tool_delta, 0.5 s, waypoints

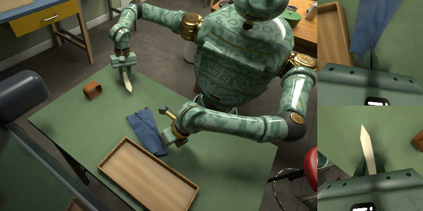R -116 630 692, 9 96 -25, -94 0 -35, 25. L 68 632 350, -29 95 11, 80 18 58, 2. Base. Camera 1505, 5 76 64, 100 -7 0

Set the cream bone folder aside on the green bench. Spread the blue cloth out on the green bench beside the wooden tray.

R438507503504499486516 L512482470500500500503 B500500500
